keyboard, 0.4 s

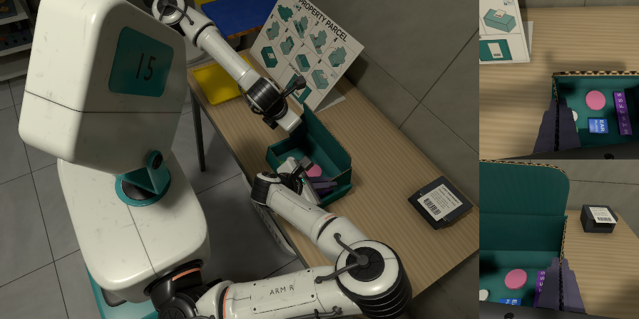R 288 744 394, 77 53 35, 38 5 -92, 2. L 199 732 572, 46 84 29, 60 -5 -80, 2. Base. Camera 891, 4 85 53, 100 -5 0

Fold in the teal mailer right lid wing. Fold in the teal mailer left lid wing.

R> a12 f27 s7 i8 l13 x2 L> a16 f26 s8 i8 l14 x2
